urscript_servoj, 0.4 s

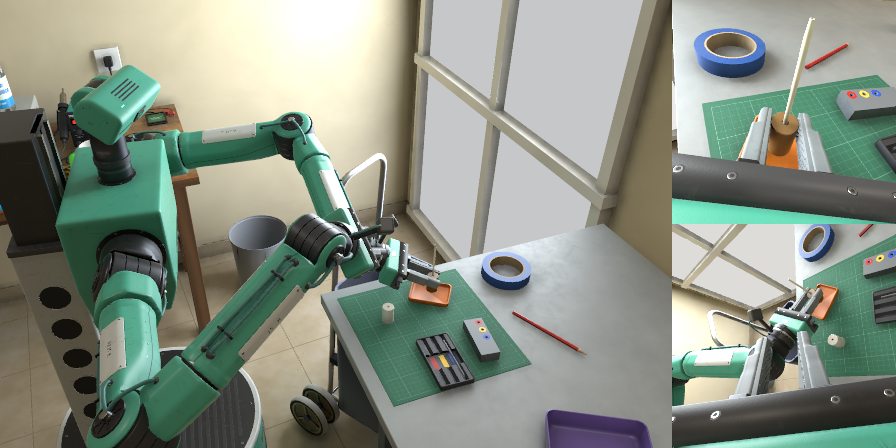R joints -29 97 60 113 121 -59 -148, 529 -363 277, 60 59 -54, 23 -78 -58, 26. L joints 98 -6 -106 81 -152 62 96, 703 -230 52, 88 -30 -37, -33 -94 0, 24. Torso joints 419. Camera 292 -1234 960, 15 80 -58, 98 -20 -2
servoj([-0.5119, 1.6907, 1.0534, 1.9763, 2.1047, -1.0316, -2.5917]) # right
rq_move(194) # right
servoj([1.7083, -0.1031, -1.8499, 1.4144, -2.6591, 1.0804, 1.6744]) # left
rq_move(200) # left
set_torso([0.419])

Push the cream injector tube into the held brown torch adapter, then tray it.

servoj([1.6972, -0.1050, -1.8544, 1.4090, -2.6692, 1.0774, 1.6774]) # left
rq_move(255) # left
